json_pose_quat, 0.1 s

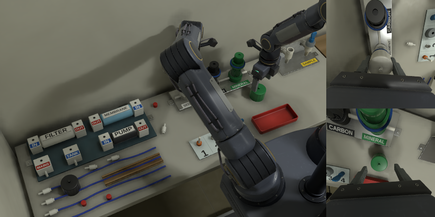R 438 -122 83, 0 0 -100, 35 -94 0, 80. L 549 139 128, 0 0 -100, -99 17 0, 58. Base. Camera -337 638 1281, 55 -24 -80, -41 -91 0
{"right": {"position": [0.438, -0.122, 0.083], "rotation": [0.001, 0.984, 0.177, -0.001], "gripper": 0.080}, "left": {"position": [0.549, 0.139, 0.128], "rotation": [0.002, 0.646, -0.764, 0.000], "gripper": 0.058}, "base": [0.000, 0.000, 0.000]}

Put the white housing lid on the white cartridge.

{"left": {"position": [0.549, 0.140, 0.129], "rotation": [0.001, 0.646, -0.764, -0.001], "gripper": 0.070}}
